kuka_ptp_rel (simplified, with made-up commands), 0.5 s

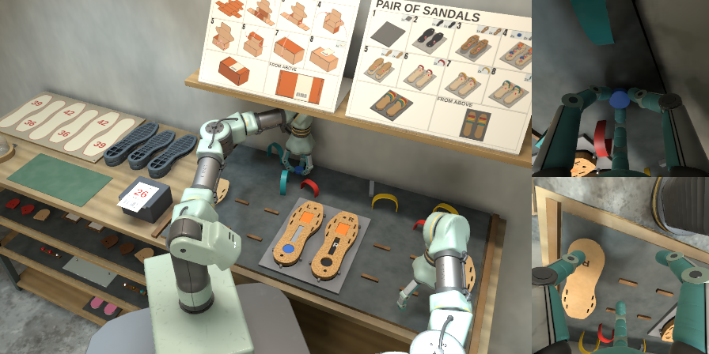R joints 99 9 -83 70 -127 123 73, 560 -11 85, 1 2 -100, -60 80 1, 110, tips 0 -63 147, 55 31 147, -55 32 146. L joints 113 71 -110 71 -123 115 9, 457 600 37, 0 2 -100, 66 75 2, 26, tips 0 21 146, 20 -11 146, -18 -10 146. Torso joints 183. Base. Camera 12 -572 1076, 20 73 -65, 96 -29 -2

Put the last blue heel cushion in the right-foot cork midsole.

R: PTP_REL {A1 0.03, A2 -0.01, A3 0.01, A4 0.06, A5 0.00, A6 0.03, A7 0.06}
L: PTP_REL {A1 -1.18, A2 -11.24, A3 0.69, A4 8.83, A5 -5.43, A6 1.89, A7 16.28}
L: GRIP(11.4)
